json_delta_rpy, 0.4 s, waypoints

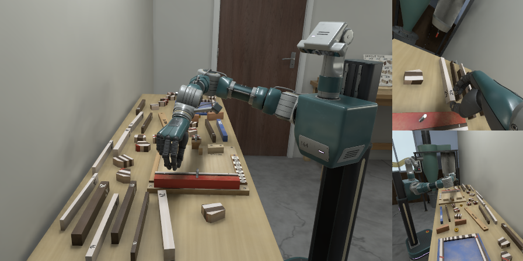R 595 -39 925, 13 20 -97, 75 62 23, 24, tips 15 28 124, 24 67 125, 6 67 125, -10 40 66, -21 39 59. Base. Camera 942 753 1316, -44 -84 -32, -89 45 3

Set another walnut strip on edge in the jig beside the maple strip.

{"arm": {"position": {"x": 0.0, "y": -0.3, "z": 0.1}, "rotation": {"roll": 0.0, "pitch": 0.0, "yaw": 0.5}, "thumb": {"thumb_x": -0.1, "thumb_y": 0.7, "thumb_z": -0.4}, "index": {"index_x": 0.0, "index_y": -0.6, "index_z": -0.2}, "middle": {"middle_x": 0.0, "middle_y": -1.0, "middle_z": -0.9}, "ring": {"ring_x": -0.1, "ring_y": 0.9, "ring_z": -0.8}, "little": {"little_x": 0.7, "little_y": -0.1, "little_z": 0.2}}, "base": {"forward": 56.7, "left": 89.9, "turn_left": -6.7}}
